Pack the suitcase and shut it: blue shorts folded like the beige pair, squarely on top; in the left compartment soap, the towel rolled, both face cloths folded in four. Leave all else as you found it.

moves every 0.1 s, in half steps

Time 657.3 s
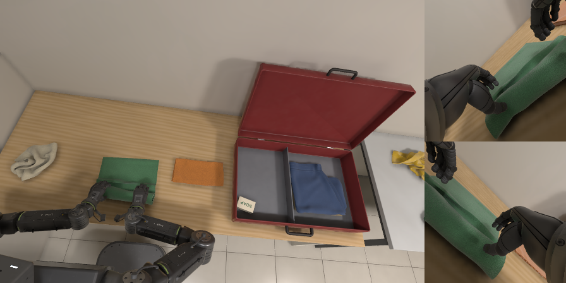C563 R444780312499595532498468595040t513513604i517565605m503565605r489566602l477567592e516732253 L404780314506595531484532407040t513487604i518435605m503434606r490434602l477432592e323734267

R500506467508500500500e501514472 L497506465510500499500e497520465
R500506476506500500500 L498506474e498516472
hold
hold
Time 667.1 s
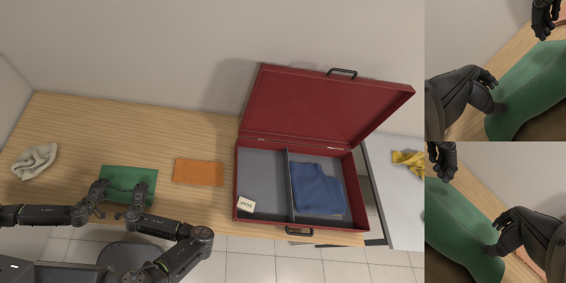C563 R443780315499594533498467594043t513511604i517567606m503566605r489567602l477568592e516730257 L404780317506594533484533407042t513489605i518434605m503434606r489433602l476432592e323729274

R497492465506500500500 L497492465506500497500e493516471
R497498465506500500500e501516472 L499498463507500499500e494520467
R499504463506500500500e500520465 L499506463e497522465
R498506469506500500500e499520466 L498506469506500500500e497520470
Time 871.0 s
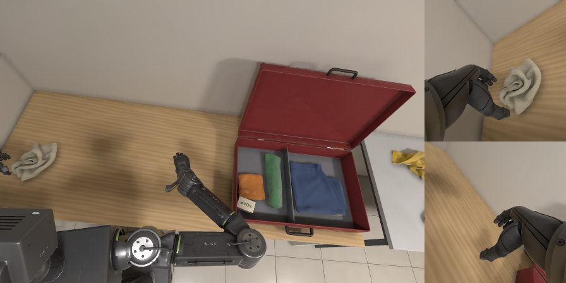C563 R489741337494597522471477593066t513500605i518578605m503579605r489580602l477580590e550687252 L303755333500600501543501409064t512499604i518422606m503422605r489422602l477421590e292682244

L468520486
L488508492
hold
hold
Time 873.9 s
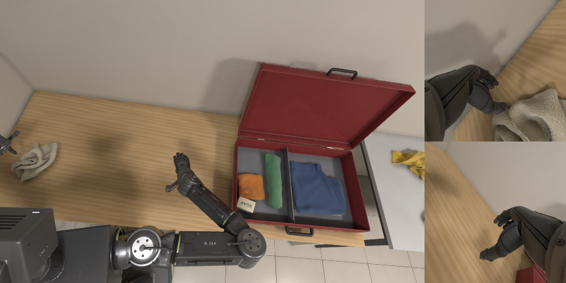C563 R489741337494597522471477593066t513500605i518578605m503579605r489580602l477580590e550686252 L283776359504600499596496471039t513486604i518435605m503433605r489432602l477431592e309693286

L524528500498482491500
L521528499498482491500
L518526499498482491500t500502500
L516528499499486493500
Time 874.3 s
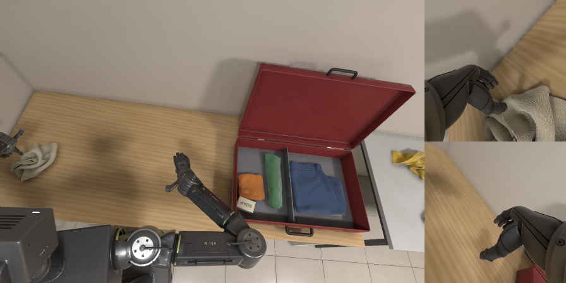C563 R489741337494597522471477593066t513500605i518578605m503579605r489580602l477580590e550686252 L287781359510600498598490481042t513487604i518433605m503433605r489432602l477431592e313697289

L513528499
L509530498499496496500
L506528497499498496500
L503528497499498496500
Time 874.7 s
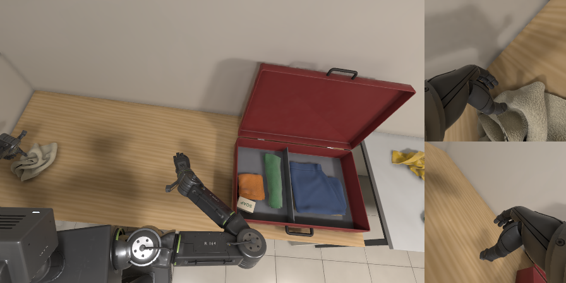C563 R489741337494597522471477593066t513500605i518578605m503579605r489580602l477580590e550686252 L288786359512599498598488484042t513488604i518433605m503433605r489432602l477431592e316700291

L500526497500498497500
L501522499500498497500
L500518497
L501514499
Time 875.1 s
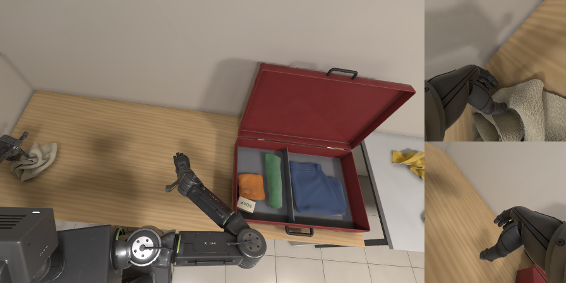C563 R489741337494597522471477593066t513500605i518578605m503579605r489580602l477580590e550686252 L288790359514599498598486485042t513488604i518433605m503433605r489432602l477431592e319704292

L501514499
L501512499
L500510497
L500508497
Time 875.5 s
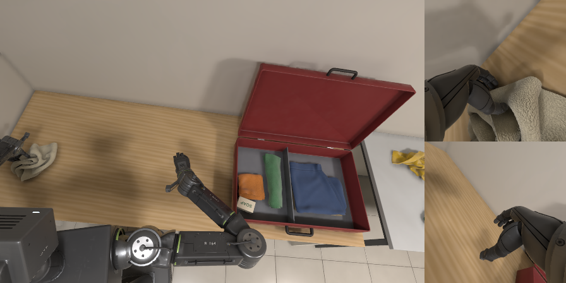C563 R489741337493597522471477593066t513500605i518578605m503579605r489580602l477580590e550686252 L288792359514599498598486485042t513488604i518433605m503433605r489432602l477431592e320706293

hold
hold
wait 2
Lt500499500r500505500l500504500
Lt501486498i500507499m500503499r500506500l500505500
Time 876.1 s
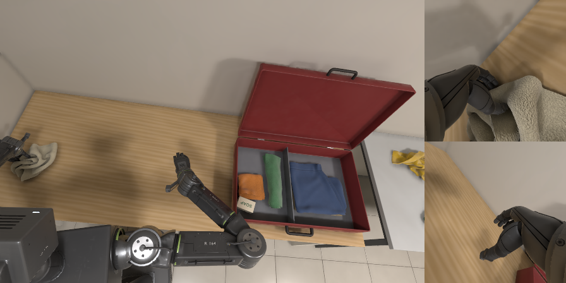C563 R489741337493597522471477593066t513500605i518578605m503579605r489580602l477580590e550686252 L288792359514599498598486485042t513488604i518433605m503433605r489433602l477432592e321706293

Lt502474494i500513498m500507499
Lt503468490i499517497m500509498r500504500l500503500
Lt502475491i499515497m500510499r500505500l500505500
Lt501490497i500509498m500508499r500507500l500507500
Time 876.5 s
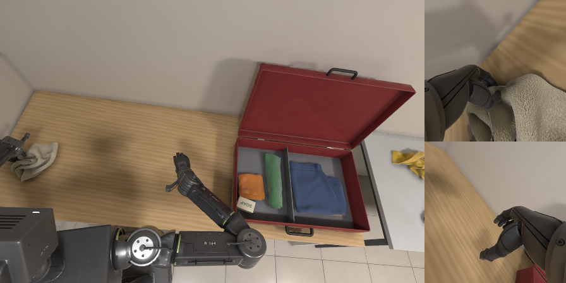C563 R489741337493597522471477593066t513500605i518578605m503579605r489580602l477580590e550686252 L288792359514599498598486485005t514461598i517446603m503442603r489440602l477437592e321706293

Lt500499501i500505499m500505500r500507500l500507500
Lt499503502i500504500r500506500l500506500
Lt499503502m500502501r500505500l500505500
Lt499505502i500503500
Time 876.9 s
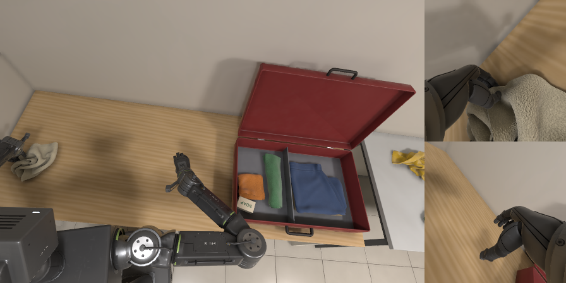C563 R489741337493597522471477593066t513500605i518578605m503579605r489580602l477580590e550686252 L288792359514599498598486485005t514464601i517447604m503446604r489447602l477445592e321706293

Lt500497499i500506499m500503500r500503500l500503500
Lt501491497i500508498m500504499
Lt502483492i500512496m500506498r500502500l500502500
Lt502483492m500506498l500502500
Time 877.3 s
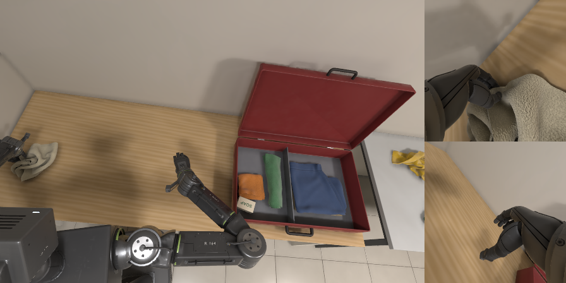C563 R489741337493597522471477593066t513500605i518578605m503579605r489580602l477580590e550686252 L288792359514599498598486485002t514464601i518450604m503449604r489451602l477449592e321706293

Lt502480490i499514495m500507498r500502500l500502500
Ll500502500
Lt502480489i499515494m501507497r500502500l500502500
Lt503479489i500516494m501508497r500502500l500502500
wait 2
Lt503478488i500517493r500501500l500501500
L501498499m500508497r500501500
